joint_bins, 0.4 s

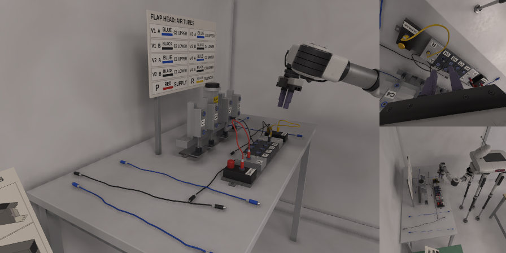R joints -40 105 81 118 82 98 51, 657 -114 1062, 13 16 -98, -77 64 0, 29. Torso joints 686. Base. Camera 402 1074 1300, 51 -81 -28, -85 -53 1

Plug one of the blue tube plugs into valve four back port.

150 116 128 88 111 120 118 66 128 128 128 128
